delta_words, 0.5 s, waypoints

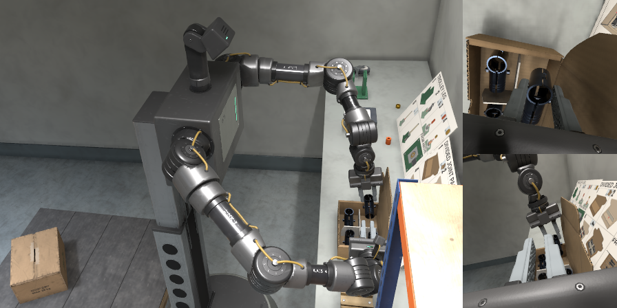R 331 1144 1072, 17 0 99, 99 0 -17, 14. L 398 1269 1323, 19 98 -3, 97 -19 -17, 32. Base. Camera 1394, -5 62 79, 100 7 0

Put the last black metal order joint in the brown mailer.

R right 0 L right 8 down 64 near 1 tipaway 0 close 32
